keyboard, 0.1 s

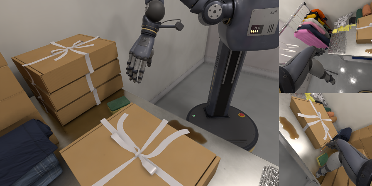R -13 317 566, -15 98 12, -41 5 -91, 96, tips 15 -12 123, 21 106 124, 4 106 125, -13 107 122, -28 104 102. L 432 117 412, 0 100 0, 8 0 100, 96, tips 15 12 123, 21 -106 124, 4 -106 125, -13 -107 122, -28 -104 102. Camera 498, -6 60 80, 100 10 0

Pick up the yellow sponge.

R> a12 f10 s3 e3 j2
